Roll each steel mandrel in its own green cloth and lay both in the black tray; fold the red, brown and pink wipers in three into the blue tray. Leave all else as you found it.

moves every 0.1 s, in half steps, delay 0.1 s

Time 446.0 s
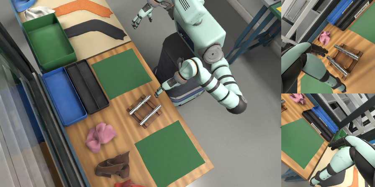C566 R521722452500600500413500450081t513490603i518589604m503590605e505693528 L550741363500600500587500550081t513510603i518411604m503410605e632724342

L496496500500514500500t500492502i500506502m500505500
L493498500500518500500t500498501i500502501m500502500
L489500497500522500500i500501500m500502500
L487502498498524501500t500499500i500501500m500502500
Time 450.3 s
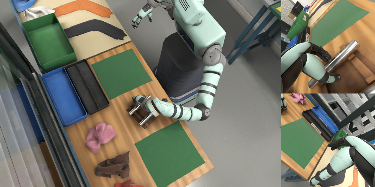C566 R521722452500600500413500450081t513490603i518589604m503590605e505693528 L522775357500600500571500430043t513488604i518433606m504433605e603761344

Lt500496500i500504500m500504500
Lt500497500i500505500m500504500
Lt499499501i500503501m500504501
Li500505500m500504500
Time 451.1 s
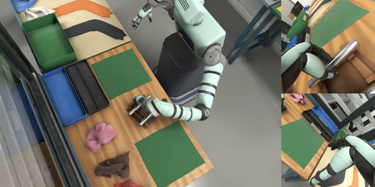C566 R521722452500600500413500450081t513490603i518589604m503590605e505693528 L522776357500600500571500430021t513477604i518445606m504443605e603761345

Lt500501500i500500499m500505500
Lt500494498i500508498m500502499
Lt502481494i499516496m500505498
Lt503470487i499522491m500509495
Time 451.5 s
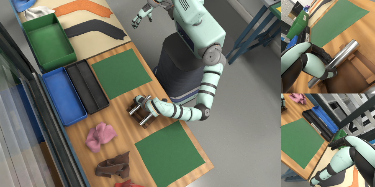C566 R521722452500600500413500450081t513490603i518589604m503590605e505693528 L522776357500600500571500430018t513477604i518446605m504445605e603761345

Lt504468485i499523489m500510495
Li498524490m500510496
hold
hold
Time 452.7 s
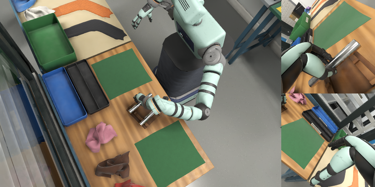C566 R521722452500600500413500450081t513490603i518589604m503590605e505693528 L522768357500600500572500430016t512475604i520448606m503446605e602758344

L493476523500488500500
L491480531500482500500
L490480541501476502500
L486482548501472502500
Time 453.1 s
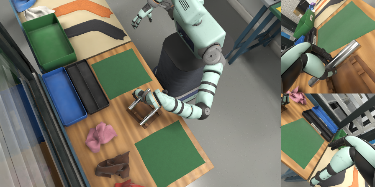C566 R521722452500600500413500450081t513490603i518589604m503590605e505693528 L520764362500600500579500439016t512475604i520448606m503446605e601755344

L485486549500470500500m501511495
L485488549500470500500
L485488549501470502500
L485490546501472502500
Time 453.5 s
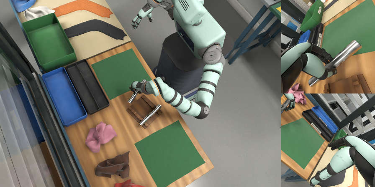C566 R521722452500600500413500450081t513490603i518589604m503590605e505693528 L517762372500600500591500458016t512475604i520448606m505446605e599753344

L488492542500474500500e475498508
L490494541500476500500
L488494539498476501500t506469486
L490494538498474501500
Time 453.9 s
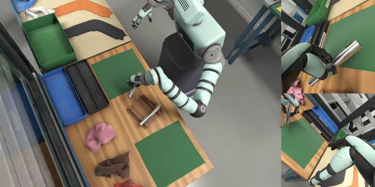C566 R521722452500600500413500450081t513490603i518589604m503590605e505693528 L514762381500600500597500477016t512475604i520448606m505446605e595752345

L491496540501474502500
L490496538501474502500
L490498538500474500500
L490498538500474500500
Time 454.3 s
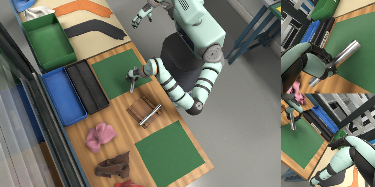C566 R521722452500600500413500450081t513490603i518589604m503590605e505693528 L511763389500600500600500497016t513475604i520448606m505446605e590748347

L490500538500474500500
L490500538500476500500
L490500538500476500500
L492502537501476502500
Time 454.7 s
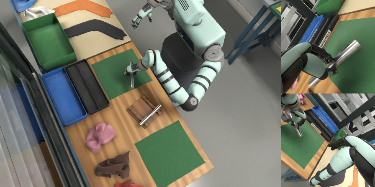C566 R521722452500600500413500450081t513490603i518589604m503590605e505693528 L508764398500600500599500516016t513475604i520448606m505446605e582744351

L494504536501476502500
L493504535500478500500t506469485i497524488m499511495
L492504533500480500500
L492506533500482500500e468498528
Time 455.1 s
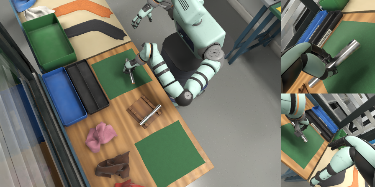C566 R521722452500600500413500450081t513490603i518589604m503590605e505693528 L506767405500600500594500533016t514475604i518448606m504447605e575740356

L493510532500482500500i500523489m500509496
L492514530500484500500
L494526525500488500500
L496532521500490500500
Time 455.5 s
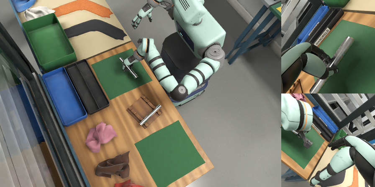C566 R521722452500600500413500450081t513490603i518589604m503590605e505693528 L504771412500600500589500545015t517475604i515447606m503449604e569739362

L498528515t500469485m501506497
L499518510499496503500
L503506505
L504498502500500500500t499469485
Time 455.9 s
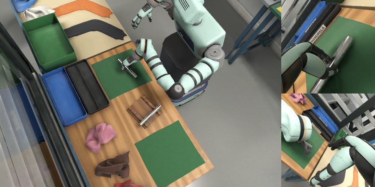C566 R521722452500600500413500450081t513490603i518589604m503590605e505693528 L503777415500600500587500549015t517475604i515447606m504449604e566742365

hold
hold
Lt499469485i501524489
hold
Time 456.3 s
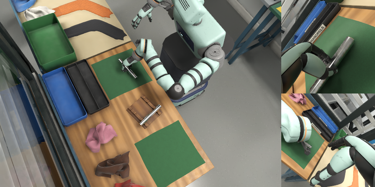C566 R521722452500600500413500450081t513490603i518589604m503590605e505693528 L503778415500600500587500549015t516475604i515447606m504448604e566742365

hold
L504492500
Lt504470486m500511495
L503494501
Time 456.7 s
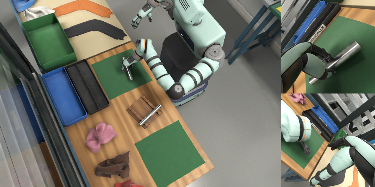C566 R521722452500600500413500450081t513490603i518589604m503590605e505693528 L503778415500600500587500549015t509475604i520448606m504445605e566742365

hold
L503494501t507470486
L503494501
L503498501
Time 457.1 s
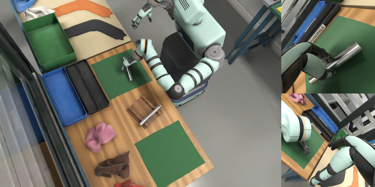C566 R521722452500600500413500450081t513490603i518589604m503590605e505693528 L503778415500600500587500549015t509475604i520449605m505445605e566742365

L503500501t508469486
L503500501
L503500501
L503500501
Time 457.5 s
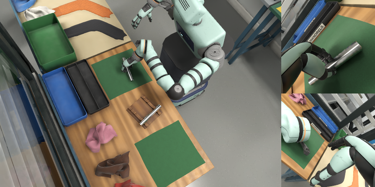C566 R521722452500600500413500450081t513490603i518589604m503590605e505693528 L503779415500600500587500549016t511475604i520449606m505446604e566743365

L503500501
L503502501
Lt508468485m499511496
L503494501
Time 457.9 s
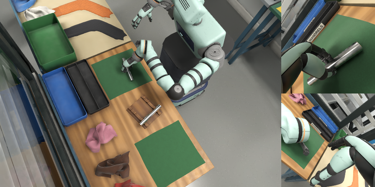C566 R521722452500600500413500450081t513490603i518589604m503590605e505693528 L503780415500600500587500549016t511475604i520449605m505446604e566744365

hold
hold
hold
hold
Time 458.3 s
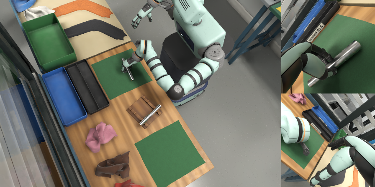C566 R521722452500600500413500450081t513490603i518589604m503590605e505693528 L503780415500600500587500549016t513476604i520449606m504446604e566743365

hold
hold
L501494502500496500500
L501494502500492500500
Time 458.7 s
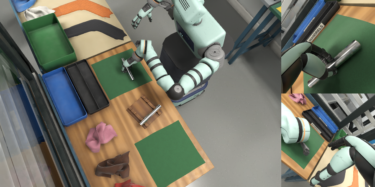C566 R521722452500600500413500450081t513490603i518589604m503590605e505693528 L503780415500600500587500549016t513476604i520449606m504447604e566743365

L501496502500490500500
L501498502501490502500t505475490i497518492m500507497
Lt502491498i499506498m500502499
L503498501500498500500t500501500i501500500m500499500
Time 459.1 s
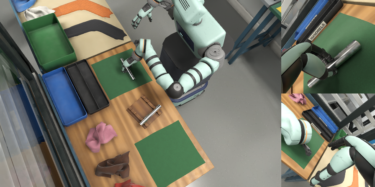C566 R521722452500600500413500450081t513490603i518589604m503590605e505693528 L503780415500600500583500555016t513476604i519448606m503447604e565742366

Lt500501500i501499500m500499500
Lt500501500i500498500m500498500
Lt500501500
Lt500503500i500497500m500497500
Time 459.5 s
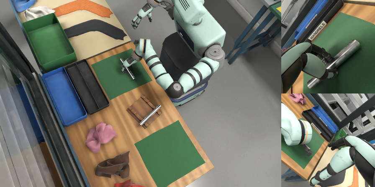C566 R521722452500600500413500450081t513490603i518589604m503590605e505693528 L503780415500600500583500556021t513478605i520446606m503445604e565742366

Li499495500m500496501
Lt500502500i499496500m500498501
Li498498500
Lt500501500i499498500m500498500
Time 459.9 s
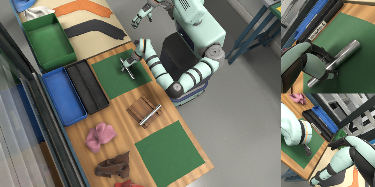C566 R521722452500600500413500450081t513490603i518589604m503590605e505693528 L503780415500600500583500556027t513481605i519441606m503441605e565742366

Lt500502500i499497500m500497500
hold
hold
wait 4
L503488501
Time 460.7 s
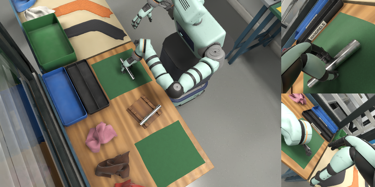C566 R521722452500600500413500450081t513490603i518589604m503590605e505693528 L503780415500600500583500556032t513482605i518438606m503438605e565742366

L503478501
L503470498500502500500
L506466499
L510468501500504500500
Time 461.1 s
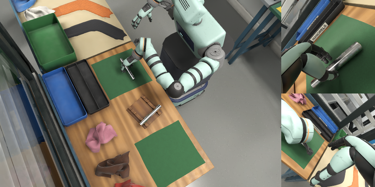C566 R521722452500600500413500450081t513490603i518589604m503590605e505693528 L503776415500600500584500555032t513483605i518438606m503438605e565739366

L515472502
L532480507499504503500
L545486513499504503500
L550492517498504501500
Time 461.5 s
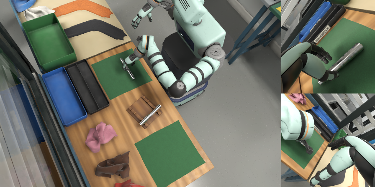C566 R521722452500600500413500450081t513490603i518589604m503590605e505693528 L507771415499600500585501553032t513483605i518438606m503438605e567735364

L547498516500504500500
L544508516500504500500e506506494
L539518514
L525522511
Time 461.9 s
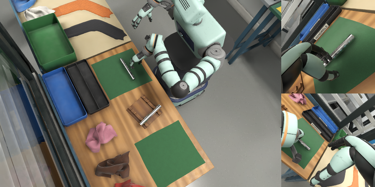C566 R521722452500600500413500450081t513490603i518589604m503590605e505693528 L516772419498600499587502550032t513483605i518438606m503438605e569732363

L513524506
L507520503
L503514501
L503506501
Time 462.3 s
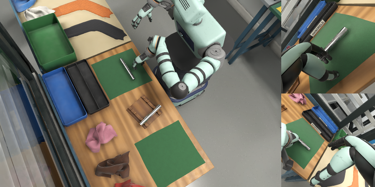C566 R521722452500600500413500450081t513490603i518589604m503590605e505693528 L520777420498600499587502550032t513483605i518438606m503438605e568735363

hold
L503498501
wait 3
L503498501
L503500501
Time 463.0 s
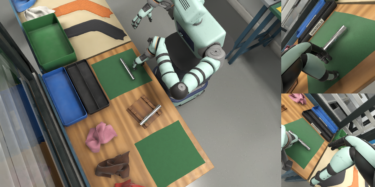C566 R521722452500600500413500450081t513490603i518589604m503590605e505693528 L520778420498600499587502550032t513483605i518438606m503438605e568736362

L503502501
L503502501
L501502502
L501502502
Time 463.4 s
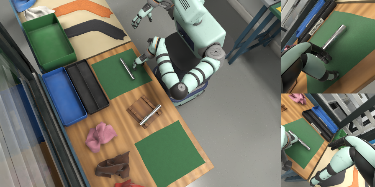C566 R521722452500600500413500450081t513490603i518589604m503590605e505693528 L520779420498600499587502550032t513483605i518438606m503438605e568736362

L503502501
L503504501
L503504501
L503498501t500501500
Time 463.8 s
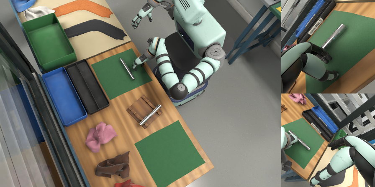C566 R521722452500600500413500450081t513490603i518589604m503590605e505693528 L520780420498600499587502550031t513482604i518438606m503438605e568737362

hold
L500498500
hold
hold
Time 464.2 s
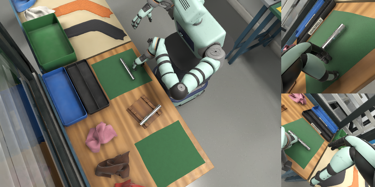C566 R521722452500600500413500450081t513490603i518589604m503590605e505693528 L520780420498600499587502550032t513483604i518438606m503438605e568737362

hold
Lt499501500
hold
L503500501
hold
Li500502499m500501500
L502502499t500495500i500505499m500502500
L499502498t501486497i500511497m500505498
Lt502476493i500515496m500508498
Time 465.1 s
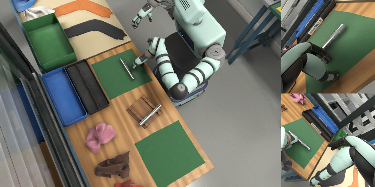C566 R521722452500600500413500450081t513490603i518589604m503590605e505693528 L520780420498600499587502550028t513482604i518442605m503440605e568737362

L498500497t502476492i499514496m500508498
L496498498t501488496i499508498
Lt499515505i500491503m500497502
L500498500t499514505i501492503m500496502
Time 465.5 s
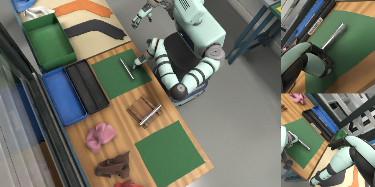C566 R521722452500600500413500450081t513490603i518589604m503590605e505693528 L519781419498600499587502550000t514462599i517453602m503448603e568738362

L499500498t500503502i501499501m500500501
L498502497t499503502i501499501m500501501
L496502498t500497500i500500501
Lt501487496i499506498m500503499
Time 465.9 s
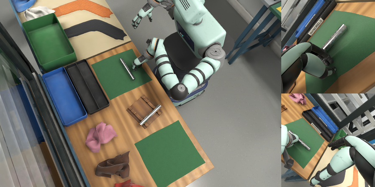C566 R521722452500600500413500450081t513490603i518589604m503590605e505693528 L518780419498600499587502550010t513471603i518449604m503447605e569738362

L498504497t503477490i499514494m500507497
L498502497t502480491i499513495
L499500498t502487494m500504499
L499502498m500503499
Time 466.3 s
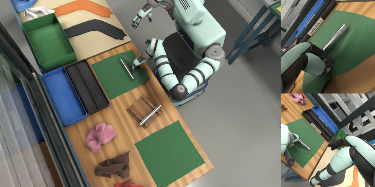C566 R521722452500600500413500450081t513490603i518589604m503590605e505693528 L517781418498600499587502550000t512458599i517454603m503453602e569739362

L499502498t504488494i500511495m500503499
L499502498m500503499
Lt504487494
Li499511496m501503499
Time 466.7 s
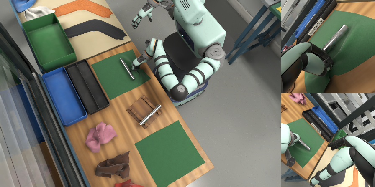C566 R521722452500600500413500450081t513490603i518589604m503590605e505693528 L517781418498600499587502550000t511458600i517455603m503454602e569739362

hold
Lm500504499
L502504499t505487493i500512495
Lt505486493
hold
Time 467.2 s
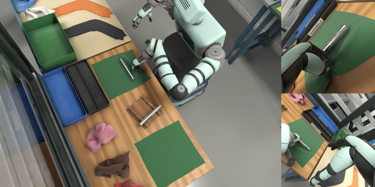C566 R521722452500600500413500450081t513490603i518589604m503590605e505693528 L516781418498600499587502550000t510458600i516456603m503454603e569739362

L502498499500500500500m501504499
Lm501505498
Lt505485493i501513494
L502494499
L502490499t505485492
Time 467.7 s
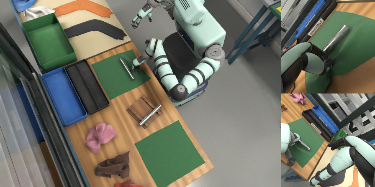C566 R521722452500600500413500450081t513490603i518589604m503590605e505693528 L516780418498600499587502550000t511458600i517456604m503455603e569739362

L500484500t504485492m500506497
L499480498
L496478498501500497500m501506498
L496480498501502495500t501508505i499497503m501500502
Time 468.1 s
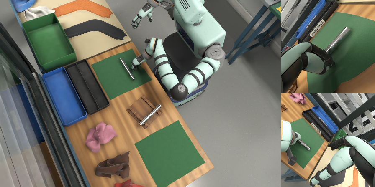C566 R521722452500600500413500450081t513490603i518589604m503590605e505693528 L516778418498600499587502550000t511456600i519459603m503455603e569737362

Lt501506505i499499503m500502502
Lt501506503i499501501m500504501
Lt502495498i498507497m500504498
L503496501t502497498i499506498
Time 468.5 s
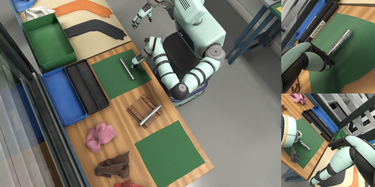C566 R521722452500600500413500450081t513490603i518589604m503590605e505693528 L515776417501600500587500549000t511460604i519456606m503455606e569736362

Lt502500500i499503499m500501499
Lt502500499i500503499m500502499
hold
L503500501
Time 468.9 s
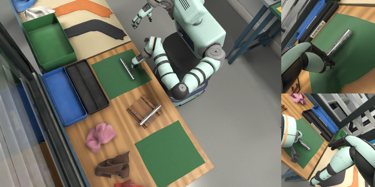C566 R521722452500600500413500450081t513490603i518589604m503590605e505693528 L515776417500600500587500549000t511460603i518457606m503456606e569735362

R502500499e497500499 Le503508501
Re498496501 Lt501499500i500502500e505504501
Re497492502 L501498502e508502505
Re497490502 Lt501500500e509504504
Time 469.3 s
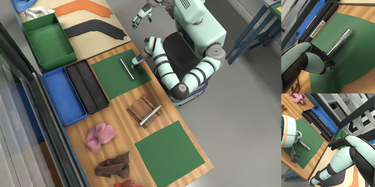C566 R521722452500600500413500450081t513490603i518589604m503590605e506692528 L515776417500600500587500549000t511461603i518457606m503456605e569735362

Re498488504 Le512502505
Re498486504 Le513502506
R500500500e500482504 L502500499i500501500e516498507
Re500480504 Le518496508
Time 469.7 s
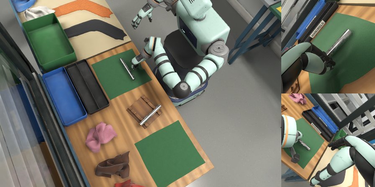C566 R521722452500600500413500450081t513490603i518589604m503590605e506688529 L515776417501600500587500549000t511461603i519458606m503456605e572734363

Re500478504 Le520496509
Re502476503 Lm500501500e521492511
Re502476503 Le522490513
Re502476503 Le522486513
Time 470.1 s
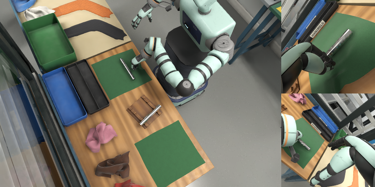C566 R521723452500600500413500450081t513490603i518589604m503590605e507683530 L515776417501600500587500549000t511461603i519458606m503456605e576732366

Re501476502 Le520486514
Re503478501 Le520486514
R503498501e503478501 Li500501500e518482515
Re503478501 Le518480515
